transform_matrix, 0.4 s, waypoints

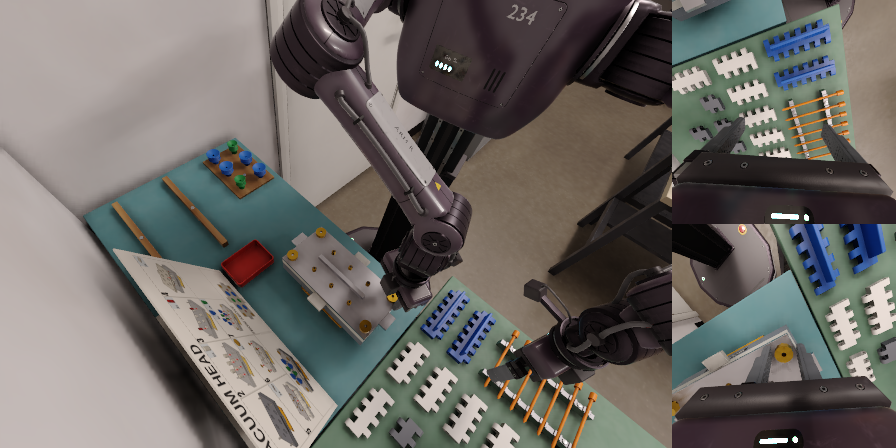R 387 87 106, 0 0 -100, 59 81 0, 35. L 401 331 182, 0 0 -100, -82 57 0, 110. Base. Camera 690 57 740, -51 -23 -83, -53 84 9
right matrix: -0.805 0.593 0.000 0.387 0.593 0.805 0.002 0.087 0.001 0.002 -1.000 0.106; gripper: 0.035
left matrix: -0.572 -0.820 0.000 0.401 -0.820 0.572 -0.003 0.331 0.002 -0.002 -1.000 0.182; gripper: 0.110
base: 0.000 0.000 0.000

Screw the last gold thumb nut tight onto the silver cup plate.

right matrix: -0.803 0.596 0.000 0.387 0.596 0.803 0.002 0.086 0.001 0.001 -1.000 0.106; gripper: 0.017
left matrix: -0.579 -0.815 0.000 0.401 -0.815 0.579 -0.002 0.330 0.002 -0.002 -1.000 0.182
